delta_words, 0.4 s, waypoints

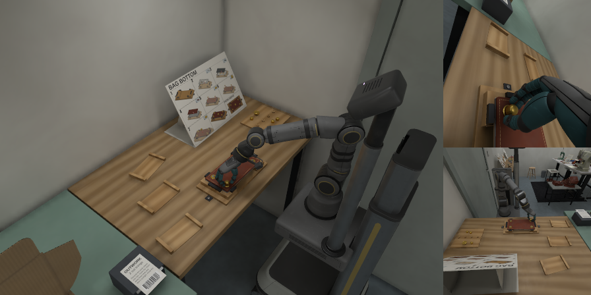R 32 949 910, 1 100 1, -97 1 -23, 20, tips 12 23 105, 20 56 105, 5 56 105. Base. Camera 1006, 1 65 76, 100 -1 0

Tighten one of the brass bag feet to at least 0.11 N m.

R left 2 up 1 tipnear 1 ccw 56 close 1t499501500i500500500m500500501 B500500500
